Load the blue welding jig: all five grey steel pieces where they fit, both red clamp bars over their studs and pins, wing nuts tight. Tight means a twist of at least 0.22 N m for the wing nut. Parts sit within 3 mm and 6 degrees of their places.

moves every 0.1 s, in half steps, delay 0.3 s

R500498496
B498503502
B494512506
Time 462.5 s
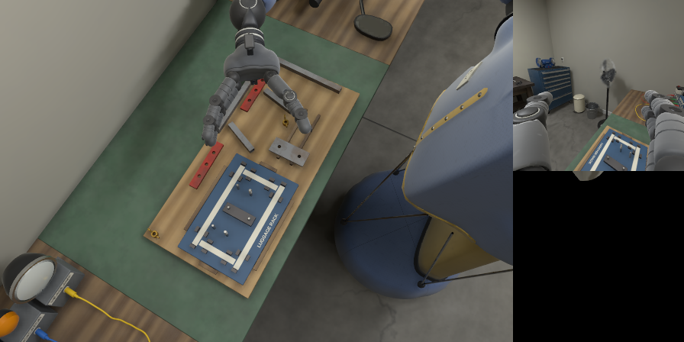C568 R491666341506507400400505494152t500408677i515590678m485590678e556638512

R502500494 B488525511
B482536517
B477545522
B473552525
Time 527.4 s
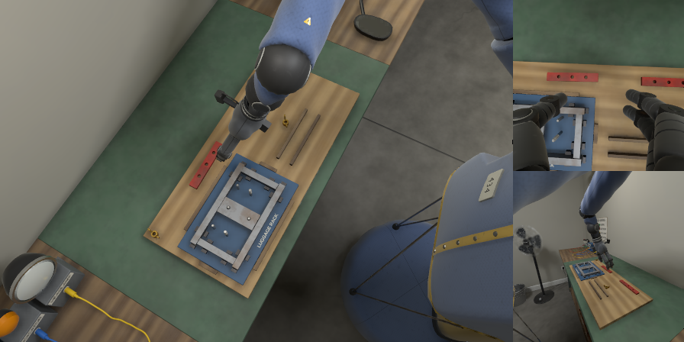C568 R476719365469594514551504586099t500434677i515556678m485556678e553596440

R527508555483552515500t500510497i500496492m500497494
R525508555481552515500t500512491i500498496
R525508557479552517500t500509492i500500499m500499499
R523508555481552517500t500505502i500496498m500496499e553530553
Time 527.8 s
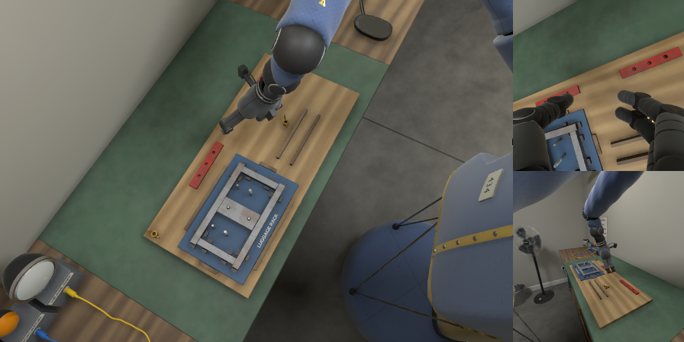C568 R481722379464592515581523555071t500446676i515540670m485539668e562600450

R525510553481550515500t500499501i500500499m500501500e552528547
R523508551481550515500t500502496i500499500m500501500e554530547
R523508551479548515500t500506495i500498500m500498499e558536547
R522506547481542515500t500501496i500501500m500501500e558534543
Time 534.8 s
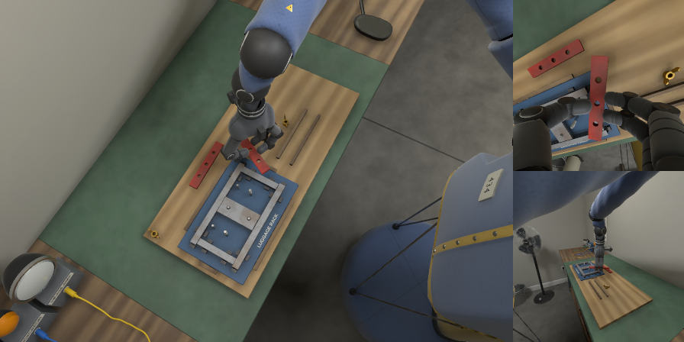C568 R485727354494599490580511558016t500478659i515517659m485517659e553606446

R499504446498470506500t500515490i500490495m500490496e477508479
R499500472e490508494
R500498490498496502500e498506502
hold
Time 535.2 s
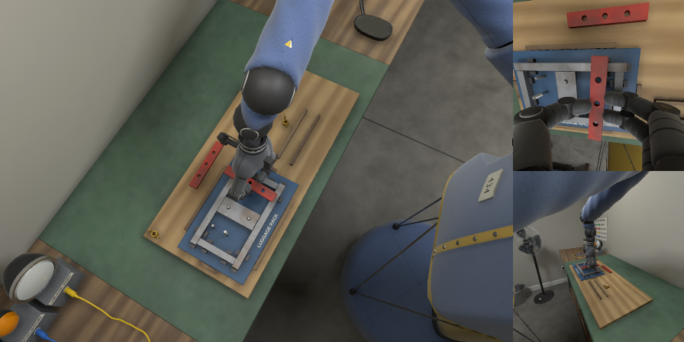C568 R485729335492599486552516584016t500478659i515517659m485517659e543605435

hold
hold
R500500496
R500506496
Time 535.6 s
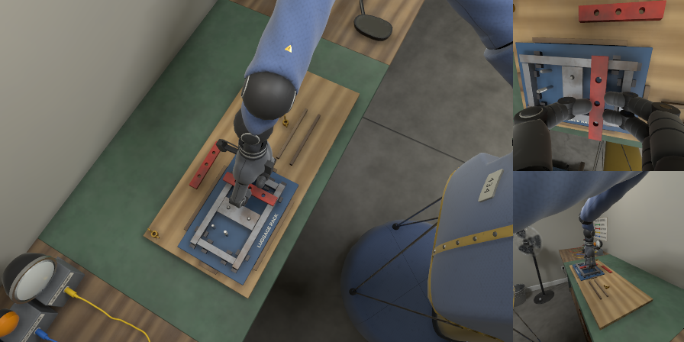C568 R484730333492599485549517586016t500479659i515518660m485518660e541606434

R500508498
R502508498
R502506498
R502508498
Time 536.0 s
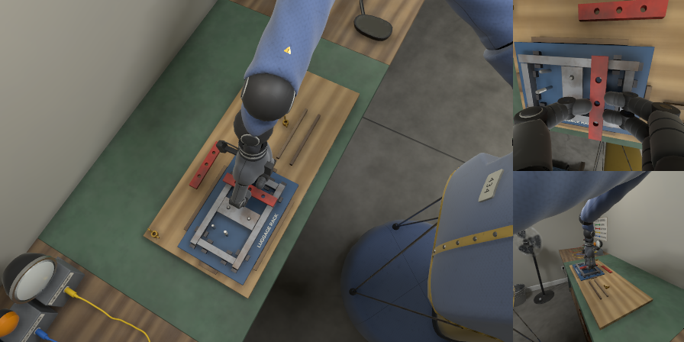C568 R484731333492599485549517586016t500479659i515518660m485518660e541606434

R500508498
R500508498
R502508498
R502508498
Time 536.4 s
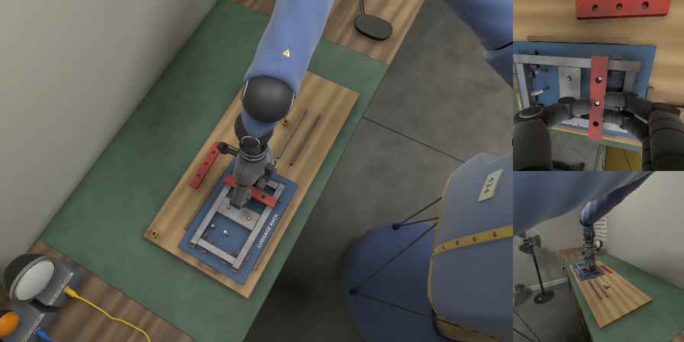C568 R484733333492599485549517585016t500479659i515518660m485518660e540608434

R502508498
R500508498
R500508498
R500506498
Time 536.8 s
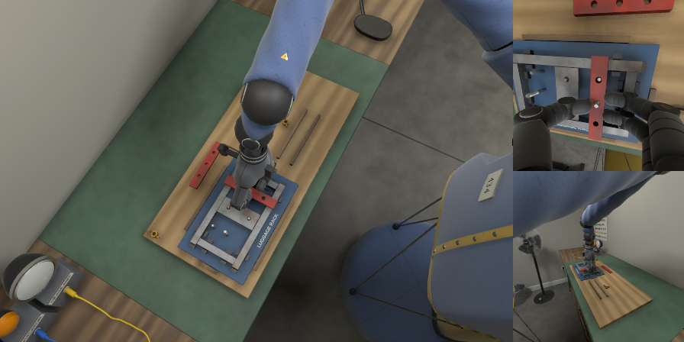C568 R484736333492599485549517585016t500479659i515518660m485518660e539609434

R502502498
R502496498
hold
hold
hold
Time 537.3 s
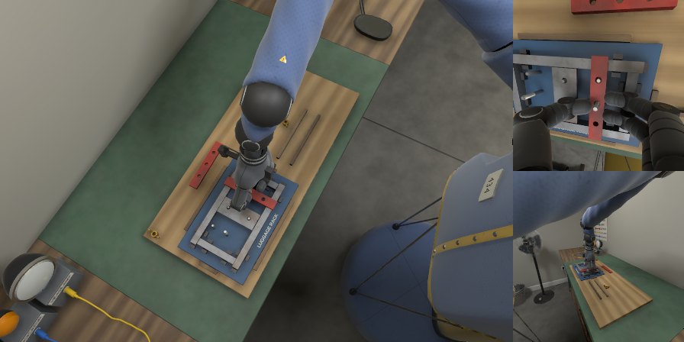C568 R484737333491598485549517585016t500479659i515518660m485518660e538611434

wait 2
R502498496t500510494i500493497m500493497
Rt500502499i500498500m500498500
Rt500499500i500501500m500501500
R500498498t500497500i500503500m500503500
Rt500496500i500504500m500504500
Rt500494500i500506500m500506500
Ri500506500m500506500
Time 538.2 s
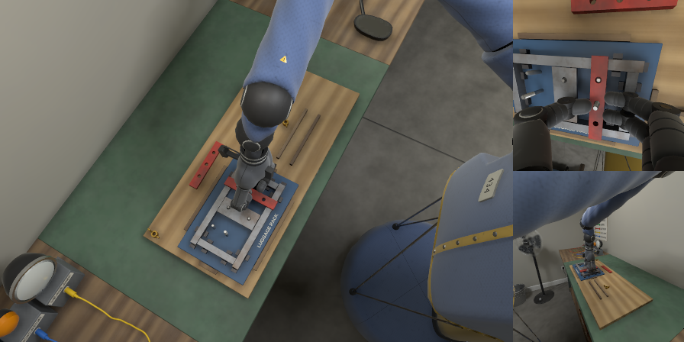C568 R484737333491598485549517585018t500478659i515518660m485518660e538611434

Ri500505500m500505500
hold
Ri500503501m500503501
R500498500500504500500
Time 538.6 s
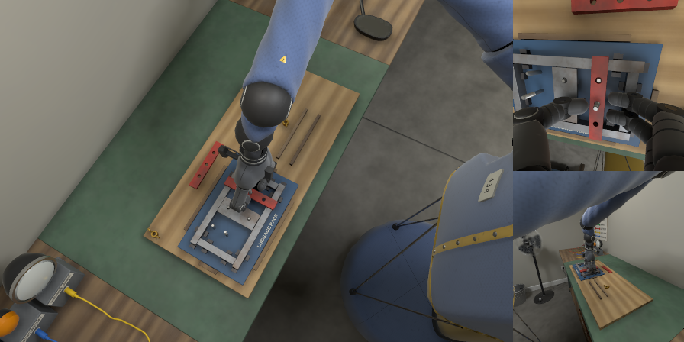C568 R484737333492599485549517585028t500473659i515523660m485523660e538611434

R496494504500514502500
R490490509500526504500
R483484519500544508500
R477478527497560512500t500499500i500501500m500501500
R470474531493570514500e521498521
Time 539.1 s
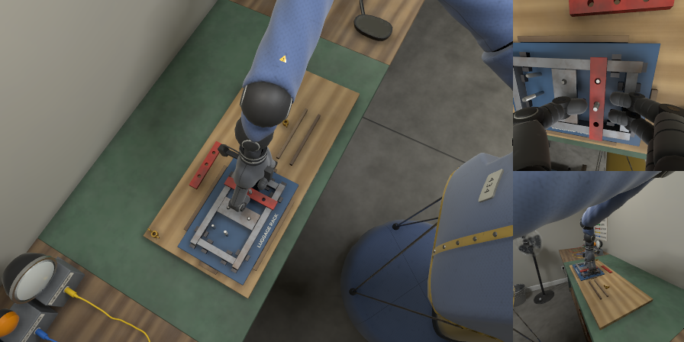C568 R484737333491598485553517583033t500471659i515527660m485527660e539611434

R466474534491576516500e519498521
R464472536487580519500e519502521
R466472536483580521500e521506525
R466472536479580521500e519508525
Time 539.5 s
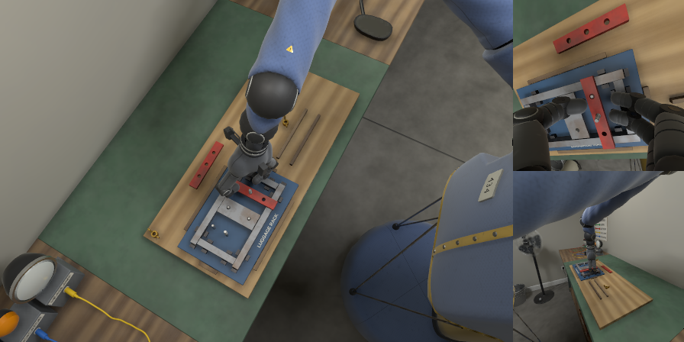C568 R478733339479597489580524556034t500471659i515528661m485528661e542611438

R468474534477574521500e517510523
R468476530477566521500
R475480527479554519500
R483484519485540513500
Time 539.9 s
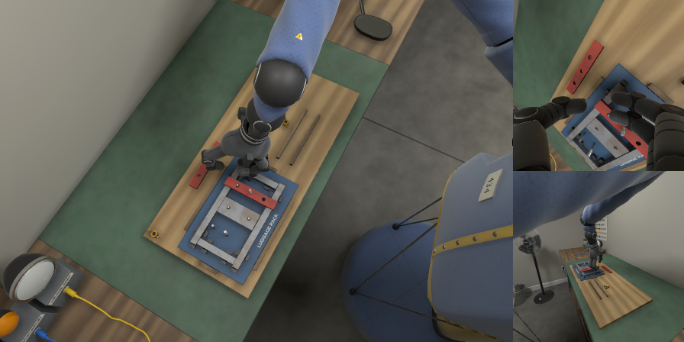C568 R470728347461592495592539500035t500471659i515528661m485528661e546611443

R490490509490526509500
hold
R500496498
hold
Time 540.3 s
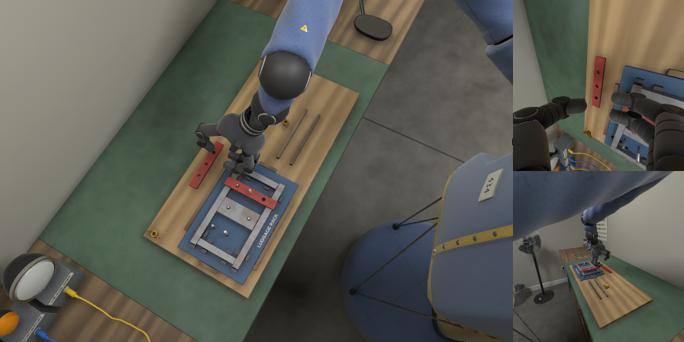C568 R464724354449586500578546458035t500471659i515528661m485528661e549613446

hold
R492508500501500488500
R480520501501500474500
R464534502500500456500e454510458
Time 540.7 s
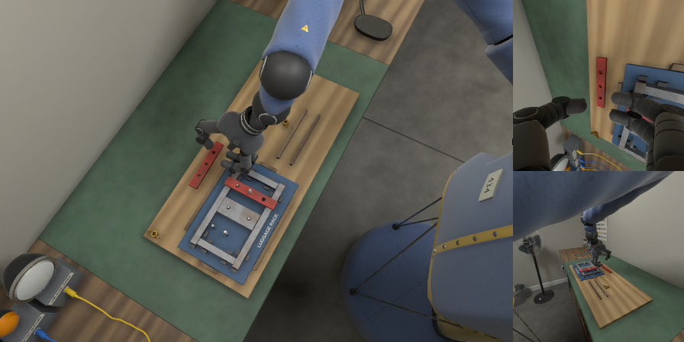C568 R464723354447585501575547453035t500471659i515528661m485528661e549613446

R454544502501500442500
R452550502501500440500
R458552500501502446500
R476544501500502466500
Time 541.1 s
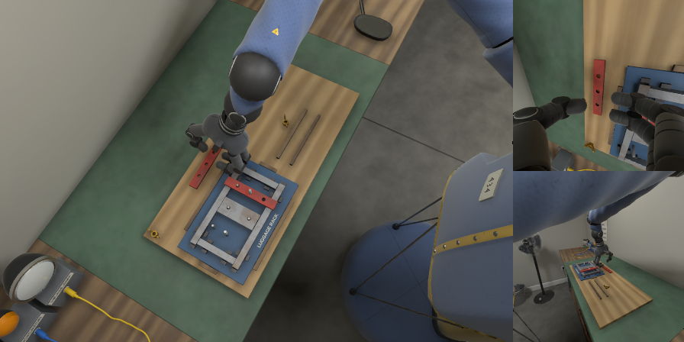C568 R460728355462593501582533453035t500471659i515528661m485528661e544614442

R490532500501500486500
R502520500
R502514498
R498508500
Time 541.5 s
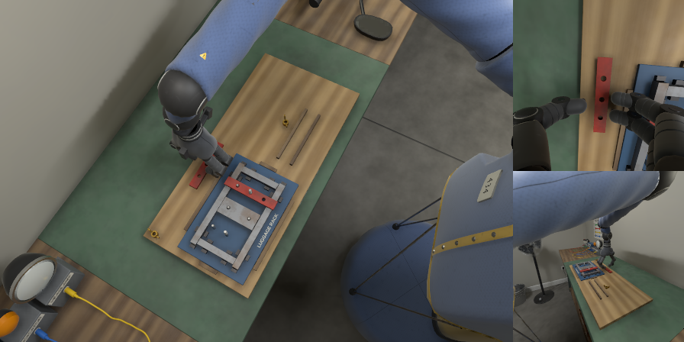C568 R452740356500600500588500452035t500470659i515528661m485528661e529620427

R492502502
R486498505
R482498509e494500492
R479498511i500499499m500499499
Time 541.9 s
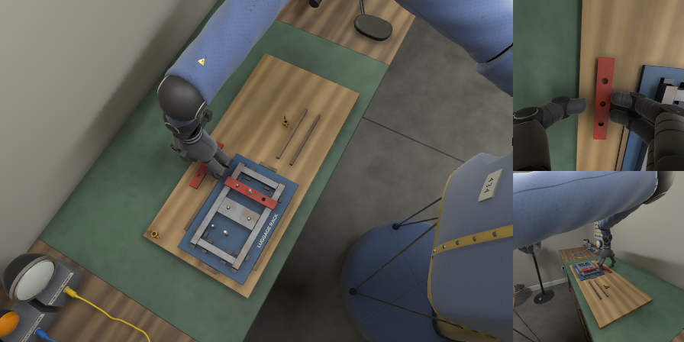C568 R452743356500600501588500453035t500470659i515528661m485528661e527622426

R480496509
R488488503
R498480500
R508474494
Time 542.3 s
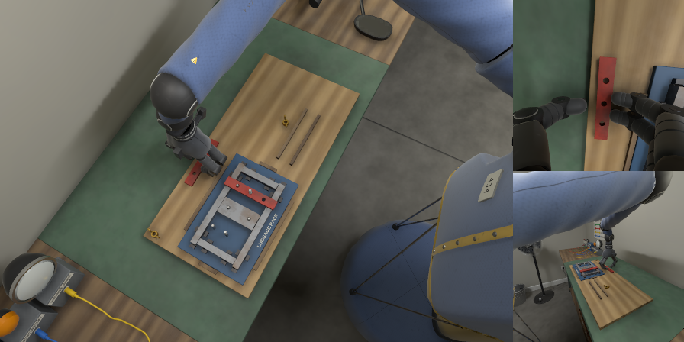C568 R448743358500600501588500453035t500470659i515528660m485529660e526622425

R514476491
R510484493
hold
R502498498
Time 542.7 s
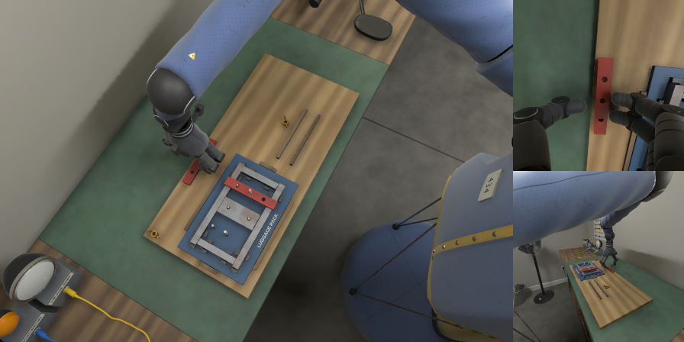C568 R448739358500600501588501453035t500470659i515528660m485528660e527620425

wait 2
R502504496
R502512496
R502518498
R502516498498500500500
